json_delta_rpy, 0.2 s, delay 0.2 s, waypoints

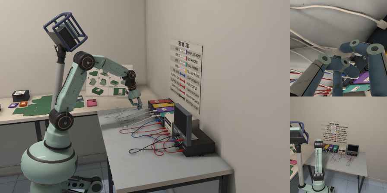R 485 169 66, 23 -2 -97, 97 -10 23, 22, tips 0 28 103, 14 4 137, -14 4 136. Base. Camera 125 -1567 710, 22 93 -30, 97 -24 -2

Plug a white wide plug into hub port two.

{"arm": {"position": {"x": 45.7, "y": -23.6, "z": -8.0}, "rotation": {"roll": 0.3, "pitch": -0.5, "yaw": 6.0}, "grip": 0.06, "thumb": {"thumb_x": 0.0, "thumb_y": 0.0, "thumb_z": -0.1}, "index": {"index_x": -8.7, "index_y": -1.7, "index_z": -4.0}, "middle": {"middle_x": 9.0, "middle_y": -0.8, "middle_z": -5.1}}, "base": {"forward": 0.0, "left": -0.1, "turn_left": 0.0}}
